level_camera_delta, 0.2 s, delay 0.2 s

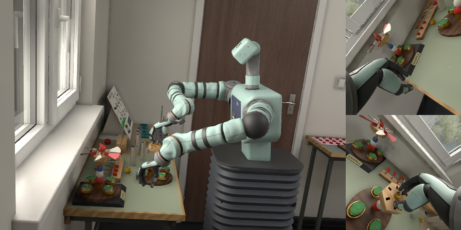R -23 510 1577, -5 100 -3, -100 -5 8, 25, tips 13 21 104, 20 59 105, 6 58 105. L -42 576 1257, 0 100 0, 93 0 -37, 19, tips 13 -24 105, 20 -55 105, 5 -55 105. Base. Camera 689, 2 23 97, 100 -9 0

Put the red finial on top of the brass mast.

R504471514500499499504t500497500i500502500m500503500 L500500500500500500501t500500500i500500500m500500500 B500500500
